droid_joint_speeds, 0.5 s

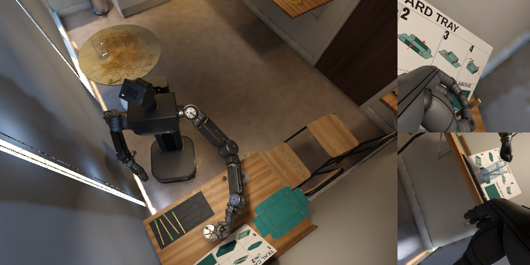R joints -44 24 0 135 -134 34 124, 301 -171 797, 45 4 -89, 56 77 32, 81, tips 13 -10 103, 18 89 104, 3 90 105, -11 90 102, -24 88 86. L joints 58 43 -44 61 107 -39 42, 715 254 1053, 25 -94 -22, -93 -30 23, 0, tips 15 -31 91, 17 -43 92, 6 -37 56, -8 -35 50, -18 -34 45. Torso joints 725. Base. Camera 676 181 2205, -42 5 -91, 13 99 0

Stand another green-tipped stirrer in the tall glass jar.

[0.00, 0.00, 0.00, 0.00, 0.00, 0.00, 0.00, 0.00, 0.000, 0.000, 0.000, 0.000, 0.000, 0.000, 0.000, 0.000, 0.000, 0.000, 0.000, 0.000, 0.000, 0.000, 0.000, -0.06, -0.03, 0.04, -0.04, 0.02, 0.01, -0.09, 0.99, 0.000, 0.000, 0.000, 0.000, 0.000, 0.000, 0.000, 0.000, 0.000, 0.000, 0.000, 0.000, 0.000, 0.000, 0.000, 0.000, 0.000, 0.000, 0.000]
